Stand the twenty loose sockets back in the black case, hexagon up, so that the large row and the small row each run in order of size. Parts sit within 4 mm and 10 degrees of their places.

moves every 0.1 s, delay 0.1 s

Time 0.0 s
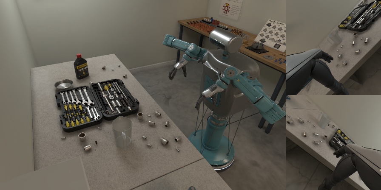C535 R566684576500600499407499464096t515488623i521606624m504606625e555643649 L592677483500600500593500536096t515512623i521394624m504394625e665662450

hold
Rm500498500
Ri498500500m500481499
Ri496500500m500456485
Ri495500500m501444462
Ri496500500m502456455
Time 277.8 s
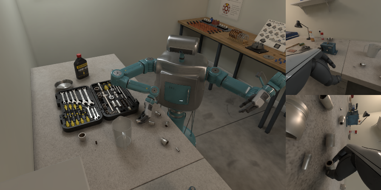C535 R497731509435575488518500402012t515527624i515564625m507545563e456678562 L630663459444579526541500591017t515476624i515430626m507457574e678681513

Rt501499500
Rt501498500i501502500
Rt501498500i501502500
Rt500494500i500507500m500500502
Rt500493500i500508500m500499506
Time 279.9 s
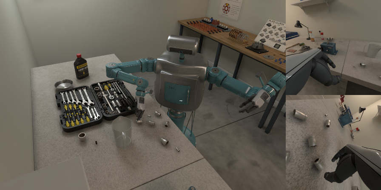C535 R492720508472596495519500402026t515518624i516575625m507544574e444674583 L630663459444579526541500591017t515476624i515430626m507457574e678681513

R490499498503500481500
R490500498503501482500
R489500498503501482500e496501516
R489500499503500482500
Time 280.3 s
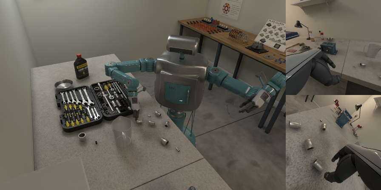C535 R489720507499600500518500402026t515518624i516575625m507544574e442676591 L630663459444579526541500591017t515476624i515430626m507457574e678681513

R490500499503500482500
R490501498503500482500
R490501498503500482500
R490501498503500482500
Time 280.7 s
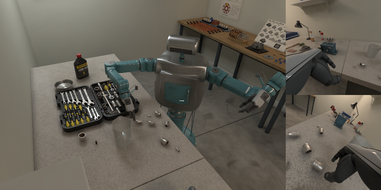C535 R485720507525597505519500402026t515518624i516575625m507544574e441678595 L630663459444579526541500591017t515476624i515430626m507457574e678681513

R490501499503500481500
R490501498503500481500
R491501498503500482500
R492501498503500483500
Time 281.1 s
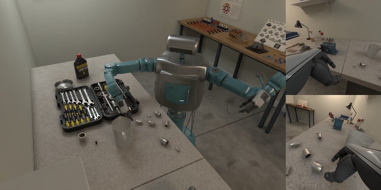C535 R482720506549586510519500402026t515518624i516575625m507544574e441682596 L630663459444579526541500591017t515476624i515430626m507457574e678681513

R492501499502500484500
R493502499502500487500
R495502499502500490500
R496501499502500492500
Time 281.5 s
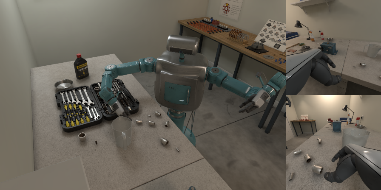C535 R479721506566574512519500402026t515518624i516575625m507544574e442686594 L630663459444579526541500591017t515476624i515430626m507457574e678681513

R497501500501500494500
hold
R500500500500500499500
hold
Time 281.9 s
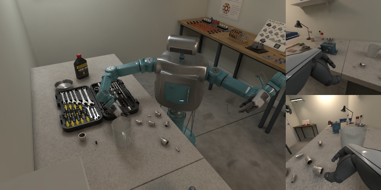C535 R479721506572569513519500402026t515518624i516575625m507544574e442687594 L630663459444579526541500591017t515476624i515430626m507457574e678681513

R500500500
hold
R503503501
R509509501
R514514502e500501501
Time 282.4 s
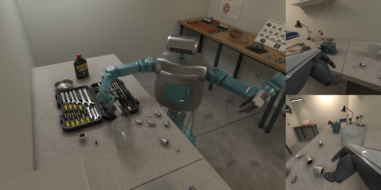C535 R480722506572569513519500402026t515518624i516575625m507544574e442687594 L630663459444579526541500591017t515476624i515430626m507457574e678681513

R518517502501500500500
R518516503
R515514503
R511510502
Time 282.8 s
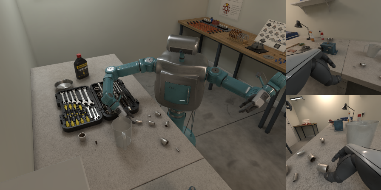C535 R487729507572568514519501402026t515518624i516575625m507544574e442689595 L630663459444579526541500591017t515476624i515430626m507457574e678681513

R509507501
R507506501
R505505501
R504503501
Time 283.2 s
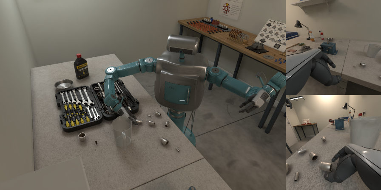C535 R490731508572568514519500402026t515518624i516575625m507544574e442690595 L630663459444579526541500591017t515476624i515430626m507457574e678681513

R503502501
R502502500
hold
R500500500
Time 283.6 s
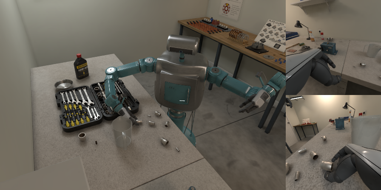C535 R491732508572568514519501402026t515518624i516575625m507544574e442690595 L630663459444579526541500591017t515476624i515430626m507457574e678681513

Rt500502500i500498500
Rt500505500i500496500
hold
Rt500504500i500496500
Rt500503500i500496500
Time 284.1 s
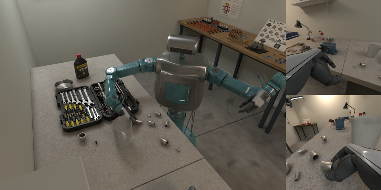C535 R491732508572568514519500402019t515523624i516571625m507544574e442690595 L630663459444579526541500591017t515476624i515430626m507457574e678681513

Rt500503500i500496500
Rt499503500i499496500
Rt499504500i499496500
Rt500504500i500495500
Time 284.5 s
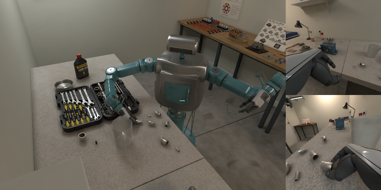C535 R491732508572568514519500402014t515526624i515567625m507544574e442690595 L630663459444579526541500591017t515476624i515430626m507457574e678681513

Rt501500500i500499500
Rt501505499i501493498m500500499
Rt501512497i502488496m500500497
Rt501516496i502485495
Ri502487496m500500497
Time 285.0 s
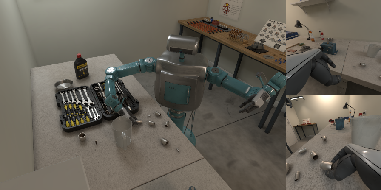C535 R491732508572568514519500402012t515526624i516564625m507544573e442690595 L630663459444579526541500591017t515476624i515430626m507457574e678681513

Rt501516496i502486496m500500497
Rm500500497
Rm500500497
Rm500500497
